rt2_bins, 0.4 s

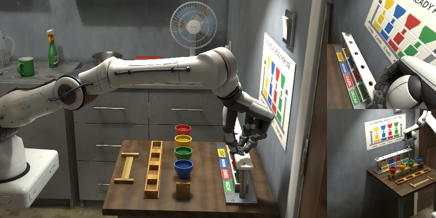R 827 -91 170, -4 5 -100, 76 65 1, 15, tips 21 47 176, 34 83 178, 9 83 178, -14 61 79, -31 60 72. Base. Camera 754 -1206 694, -12 93 -35, 99 13 1

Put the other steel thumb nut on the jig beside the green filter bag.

0 136 122 118 128 128 115 255 128 128 128 128 128 128 128 128 128 128 128 128 128 128 128 128 128 128
